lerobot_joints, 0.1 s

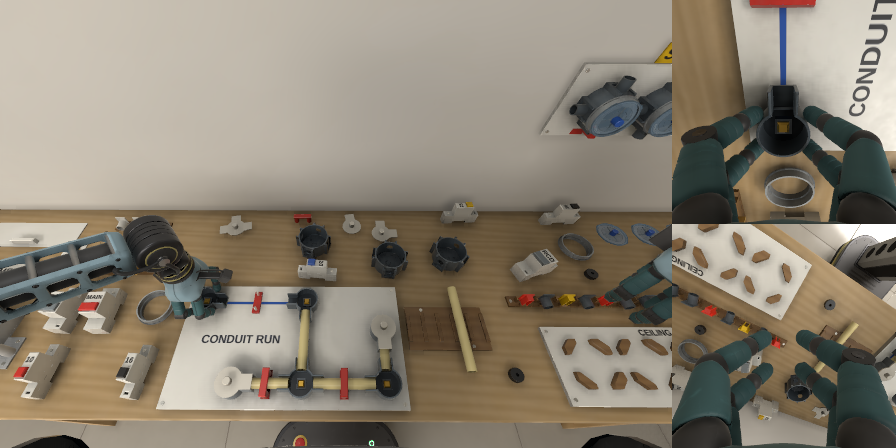R joints 89 111 -85 127 93 -93 -103, 299 -443 1072, 0 1 -100, -48 87 1, 22, tips 18 -19 131, 19 19 131, -19 19 131, -19 -19 131. L joints 55 70 -83 117 -114 73 -131, 381 283 885, 2 1 -100, -100 2 -2, 36, tips 19 25 131, 19 -27 131, -19 -26 131, -19 25 131. Torso joints 783. Base. Head 0 52. Camera 127 -1 1476, 61 0 -79, 0 -100 0
{"right_j1.pos": 88.8, "right_j2.pos": 111.1, "right_j3.pos": -84.8, "right_j4.pos": 127.3, "right_j5.pos": 93.1, "right_j6.pos": -92.7, "right_j7.pos": -102.6, "right_grip.pos": 19, "right_thumb_x.pos": 18.3, "right_thumb_y.pos": -18.9, "right_thumb_z.pos": 131.1, "right_index_x.pos": 18.6, "right_index_y.pos": 18.9, "right_index_z.pos": 131.2, "right_middle_x.pos": -18.6, "right_middle_y.pos": 18.8, "right_middle_z.pos": 131.0, "right_ring_x.pos": -18.6, "right_ring_y.pos": -19.1, "right_ring_z.pos": 130.8, "left_j1.pos": 55.2, "left_j2.pos": 70.1, "left_j3.pos": -82.9, "left_j4.pos": 117.2, "left_j5.pos": -113.9, "left_j6.pos": 72.6, "left_j7.pos": -130.9, "left_grip.pos": 32, "left_thumb_x.pos": 19.1, "left_thumb_y.pos": 25.2, "left_thumb_z.pos": 130.9, "left_index_x.pos": 18.6, "left_index_y.pos": -26.9, "left_index_z.pos": 130.8, "left_middle_x.pos": -18.6, "left_middle_y.pos": -26.4, "left_middle_z.pos": 131.0, "left_ring_x.pos": -18.6, "left_ring_y.pos": 25.1, "left_ring_z.pos": 130.7, "t1.pos": 783.1, "forward.pos": 0.0, "left.pos": 0.0, "turn_left.pos": 0.0, "pan.pos": -0.1, "tilt.pos": 52.1}

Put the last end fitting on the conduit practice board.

{"right_j1.pos": 88.8, "right_j2.pos": 111.1, "right_j3.pos": -84.8, "right_j4.pos": 127.3, "right_j5.pos": 93.1, "right_j6.pos": -92.7, "right_j7.pos": -102.7, "right_grip.pos": 19, "right_thumb_x.pos": 18.3, "right_thumb_y.pos": -18.9, "right_thumb_z.pos": 131.1, "right_index_x.pos": 18.6, "right_index_y.pos": 19.0, "right_index_z.pos": 131.2, "right_middle_x.pos": -18.6, "right_middle_y.pos": 18.9, "right_middle_z.pos": 131.0, "right_ring_x.pos": -18.6, "right_ring_y.pos": -19.2, "right_ring_z.pos": 130.8, "left_j1.pos": 56.8, "left_j2.pos": 71.7, "left_j3.pos": -81.5, "left_j4.pos": 119.4, "left_j5.pos": -111.8, "left_j6.pos": 74.8, "left_j7.pos": -131.1, "left_grip.pos": 42, "left_thumb_x.pos": 19.1, "left_thumb_y.pos": 31.2, "left_thumb_z.pos": 130.9, "left_index_x.pos": 18.6, "left_index_y.pos": -32.9, "left_index_z.pos": 130.9, "left_middle_x.pos": -18.6, "left_middle_y.pos": -30.5, "left_middle_z.pos": 131.0, "left_ring_x.pos": -18.6, "left_ring_y.pos": 31.2, "left_ring_z.pos": 130.7, "t1.pos": 783.2, "forward.pos": 0.1, "left.pos": -0.1, "turn_left.pos": 0.0, "pan.pos": -0.1, "tilt.pos": 52.1}
